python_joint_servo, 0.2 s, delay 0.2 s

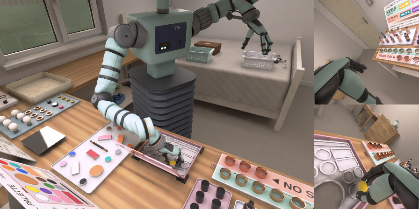R joints 14 35 -14 92 -142 74 123, 453 -258 43, 0 0 -100, 66 75 0, 21, tips 13 23 104, 20 57 105, 6 56 105. L joints 113 79 -88 131 -127 86 -124, 418 177 411, 0 0 -100, -100 0 0, 81, tips 13 10 103, 18 -89 104, 3 -90 105. Torso joints 324. Base. Camera 863 -554 642, -73 43 -53, 53 85 -4
right.servo_j([0.248, 0.619, -0.244, 1.601, -2.484, 1.286, 2.144])
right.gripper.move(0.021)
right.move_thumb(0.013, 0.023, 0.104)
right.move_index(0.020, 0.057, 0.105)
right.move_middle(0.006, 0.056, 0.105)
left.servo_j([1.966, 1.378, -1.543, 2.295, -2.213, 1.498, -2.167])
left.gripper.move(0.081)
left.move_thumb(0.013, 0.010, 0.103)
left.move_index(0.018, -0.089, 0.104)
left.move_middle(0.003, -0.090, 0.105)
torso.move(0.324)
base.move(0.000, 0.000, 0.000)

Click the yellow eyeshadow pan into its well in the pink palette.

right.servo_j([0.243, 0.595, -0.249, 1.547, -2.472, 1.246, 2.110])
right.gripper.move(0.006)
right.move_thumb(0.014, 0.033, 0.101)
right.move_index(0.019, 0.052, 0.104)
right.move_middle(0.005, 0.051, 0.103)
